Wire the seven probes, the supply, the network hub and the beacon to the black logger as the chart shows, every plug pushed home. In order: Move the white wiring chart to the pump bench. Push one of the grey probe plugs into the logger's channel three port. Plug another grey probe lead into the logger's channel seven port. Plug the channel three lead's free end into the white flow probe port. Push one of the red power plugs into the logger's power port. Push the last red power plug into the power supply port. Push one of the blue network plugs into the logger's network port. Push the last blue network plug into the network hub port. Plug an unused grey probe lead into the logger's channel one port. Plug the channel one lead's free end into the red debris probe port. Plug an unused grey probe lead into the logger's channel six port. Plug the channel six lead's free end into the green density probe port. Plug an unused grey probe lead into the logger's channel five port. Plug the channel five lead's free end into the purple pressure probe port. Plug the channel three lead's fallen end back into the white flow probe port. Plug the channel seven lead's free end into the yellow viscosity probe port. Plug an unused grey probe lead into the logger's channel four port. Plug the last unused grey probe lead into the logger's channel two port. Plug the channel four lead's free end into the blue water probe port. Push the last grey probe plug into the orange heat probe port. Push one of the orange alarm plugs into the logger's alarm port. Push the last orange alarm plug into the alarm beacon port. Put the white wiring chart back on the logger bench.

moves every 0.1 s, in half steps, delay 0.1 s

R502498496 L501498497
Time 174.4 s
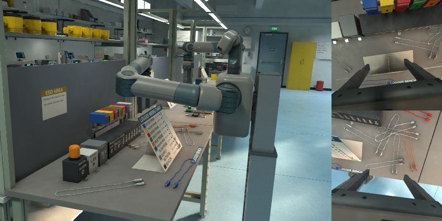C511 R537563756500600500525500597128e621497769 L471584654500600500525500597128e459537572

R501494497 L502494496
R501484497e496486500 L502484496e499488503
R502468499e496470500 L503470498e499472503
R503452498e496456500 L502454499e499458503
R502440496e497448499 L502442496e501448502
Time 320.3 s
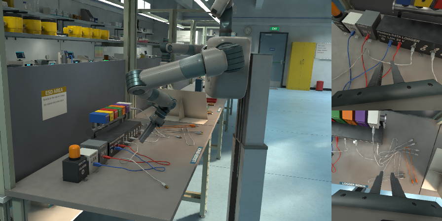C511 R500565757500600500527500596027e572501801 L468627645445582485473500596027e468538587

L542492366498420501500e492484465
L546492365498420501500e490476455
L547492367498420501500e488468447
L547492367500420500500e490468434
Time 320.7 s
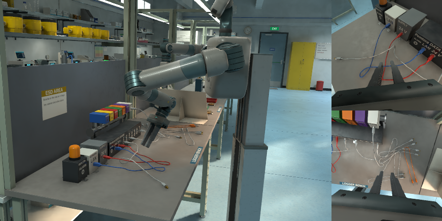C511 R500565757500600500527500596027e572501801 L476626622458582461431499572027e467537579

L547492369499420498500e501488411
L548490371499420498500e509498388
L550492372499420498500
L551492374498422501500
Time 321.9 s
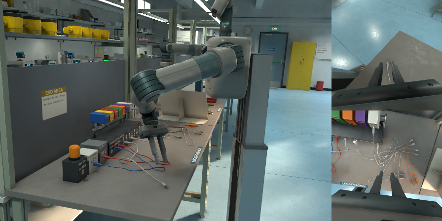C511 R500565756500600500527500596027e573501801 L499624559531582452416500446027e484532515

hold
L502502499
hold
hold
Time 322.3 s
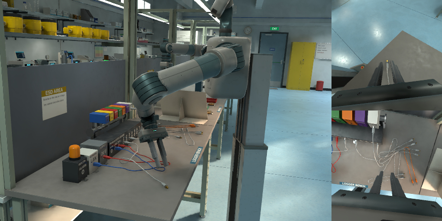C511 R500565757500600500527500596027e573501801 L500627558533582453418500443027e486534514

hold
hold
L505518495500502500500
L508536490500506500500
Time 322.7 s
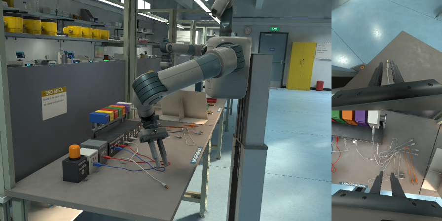C511 R500565757500600500527500596027e573501801 L500627558532582453417500444027e486534514

L514560484500512500500e503530512
L516572481500514500500
L514570484501512502500
L509560489501508502500
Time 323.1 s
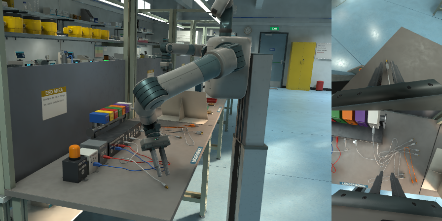C511 R500565757500600500527500596027e573501801 L502638556530581450414500449027e486539516

L505546495
L503538497
L501524498
hold
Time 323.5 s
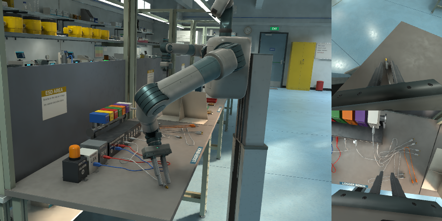C511 R500565757500600500527500596027e573501801 L503646555528582449413500451027e487544518

hold
hold
L502500499500500500473
hold
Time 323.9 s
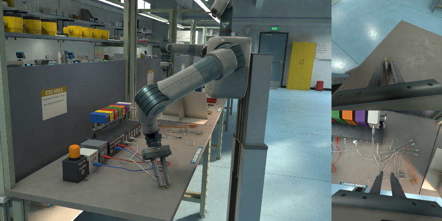C511 R500565757500600500527500596027e573501801 L502647555528582450413500451022e488545518

hold
hold
L500490500
L499472504
L496448507
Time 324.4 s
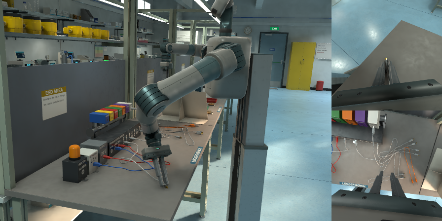C511 R500565757500600500527500596027e573501801 L502646555528582449413500451013e488545518

L495426512
L495422512
L494430510
L498452507e488470501
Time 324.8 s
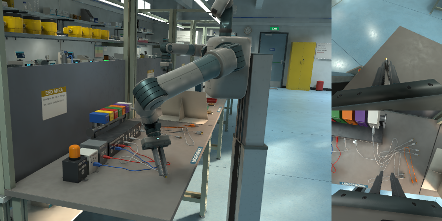C511 R500565757500600500527500596027e573501801 L501634557527582450413499452013e486539517

hold
L502492499
hold
hold
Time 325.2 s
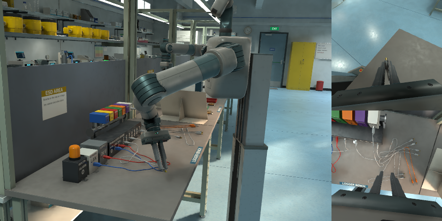C511 R500565757500600500527500596027e573501801 L501630558528582449413500451013e485535517

hold
L494494516500510500500
L485488537500522500500
L473478568500540500500
L462470589500554500500
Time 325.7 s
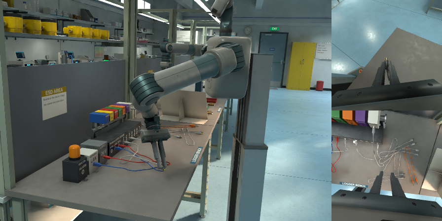C511 R500565757500600500527500596027e573501801 L499628562524582447409500459013e482535520

L453466610500566500500
L448462622500572500500e439482649
L448460628500576500500e438448666
L446460631500576500500e448434668
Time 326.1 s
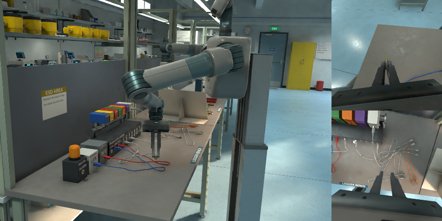C511 R500565757500600500527500596027e573501801 L490622582501582442400500499013e472534542

L446460631500576500500e463434655
L447460633502574499500
L447460633502574499500
L448460635502576501500
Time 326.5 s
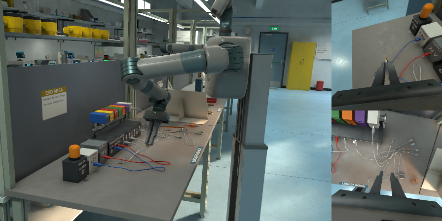C511 R500565757500600500527500596027e572501801 L480615607474582448411501545013e464523571

L450460636501576502500
L451460640501576502500
L452460642500576500500e507454571
L453460641502576499500e505454550
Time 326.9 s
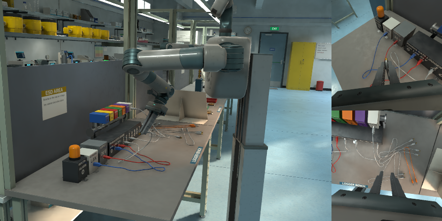C511 R500565757500600500527500596027e572501801 L470608632453581465441501581013e464514589

L455460641502576499500
L453460639502576501500
L455458641502576501500
L457460638502574499500
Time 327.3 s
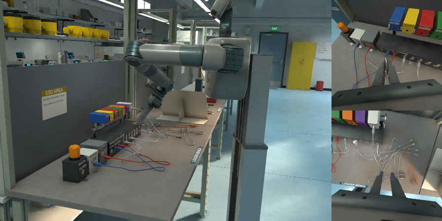C511 R500565757500600500527500596027e572503801 L462602658443582490485501599013e465505599

L454470620502564499500
L447482595502548499500
L437498567502530501500
L432510546504518499500
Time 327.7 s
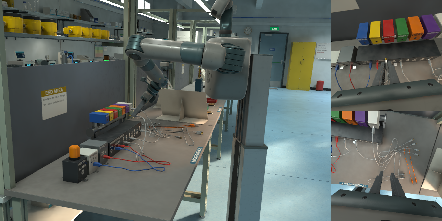C511 R500565757500600500527500596027e572503801 L453597679443582511521501598013e467498602

L437518528
L446516515502502499500
L468510505
hold
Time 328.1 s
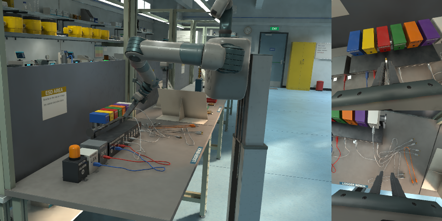C511 R500565757500600500527500596027e572503801 L441600684445582515527500596013e467500602

hold
hold
hold
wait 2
L488498503
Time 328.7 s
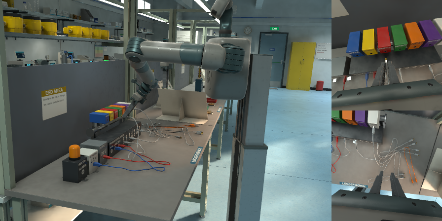C511 R500565757500600500527500596027e572503801 L441601684444582515526500596013e466501602

L475498507
L467498509
L469498508
L473496507e500512500
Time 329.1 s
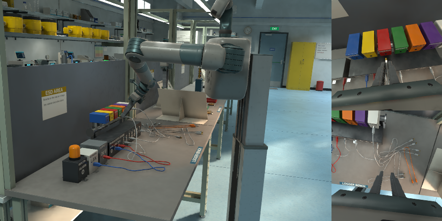C511 R500565757500600500527500596027e572503801 L437601686444582515526500596013e467502603

L477496506e498518494
L480496503e496528495
Re496496499 L480496503e498528494
L478498504
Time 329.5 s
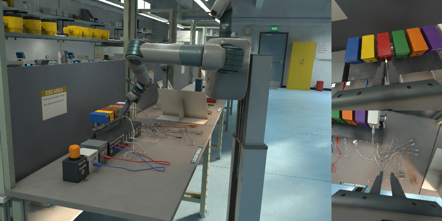C511 R500565757500600500527500596027e572503801 L432601687445582515526500596013e466504602

L476498504
L478498504
L484498502
hold
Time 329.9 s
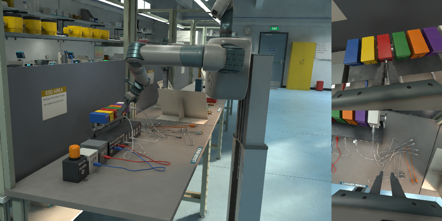C511 R500565757500600500527500596027e572503801 L431601687446583515526500596013e466507602

hold
L490498501
L494498500501500504514
L496498499
hold
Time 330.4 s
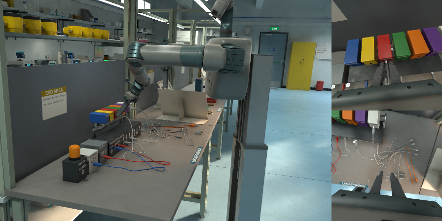C511 R500565757500600500527500596027e572503801 L430600688445582515526500596027e466506602

hold
hold
hold
hold
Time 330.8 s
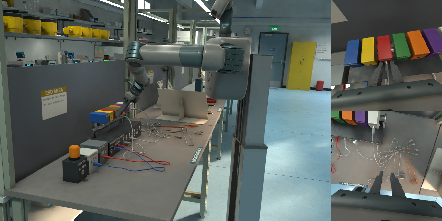C511 R500565757500600500527500596027e572503801 L430600688444582515526500596027e466506602

R494510510501506502500 L513482494
R486524525502514508500 L526466491
R475546544506524513500 L548452485
R467560561509534518500 L565452480
